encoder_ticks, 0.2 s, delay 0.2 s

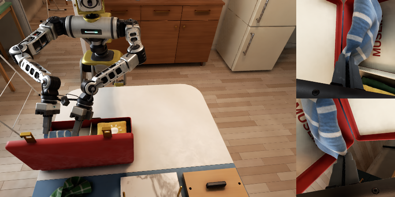R joints 85 19 -89 70 46 -65 -23, 677 -104 140, 69 -6 -72, 71 -8 70, 2. L joints 91 13 -102 61 70 -41 -41, 690 22 140, 65 -27 -71, -71 9 -69, 3. Torso joints 359. Base. Camera 1200 312 841, -73 2 -68, 0 100 3
3010,2269,1034,2848,2570,1306,1787,2,3082,2199,892,2738,2845,1578,1584,3,359,0,0,2048

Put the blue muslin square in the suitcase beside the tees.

2989,2291,1040,2890,2609,1274,1784,3,3067,2210,894,2775,2870,1536,1589,5,359,0,0,2048
